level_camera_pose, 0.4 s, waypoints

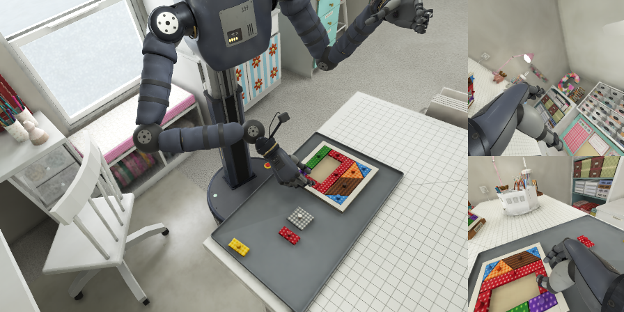R 128 738 556, 69 72 8, 12 0 -99, 16, tips 15 25 124, 15 69 125, 6 43 74, -10 40 66, -22 39 59. L 340 362 728, -66 -5 -75, -73 29 62, 96, tips 15 12 123, 21 -106 124, 4 -106 125, -13 -107 122, -28 -104 102. Camera 794, -10 74 67, 99 14 0
R532684389569572508512500401016t500500500i500500500m500500500r500500500l500500500 L585590432434495425427529562096t500500500i500500500m500500500r500500500l500500500

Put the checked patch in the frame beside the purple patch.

R522684363561578487478500402016
